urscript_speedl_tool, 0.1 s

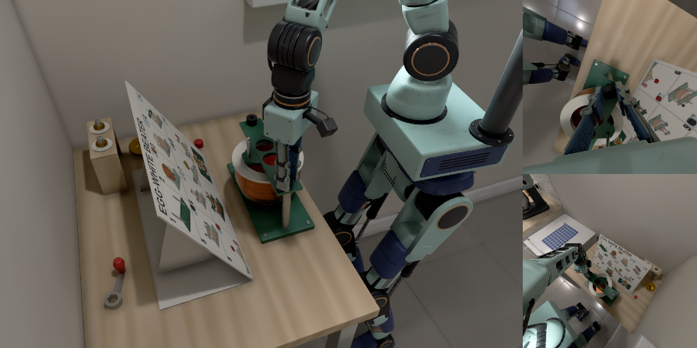R 52 589 613, 0 100 0, -51 0 -86, 24. Base. Camera 758, 0 69 72, 100 0 0

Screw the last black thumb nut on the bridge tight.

speedl(in_tool([0.000, 0.000, 0.000, -0.02, 0.01, 2.02]), a=5)
rq_move(255)
set_base([0.000, 0.000, 0.00])
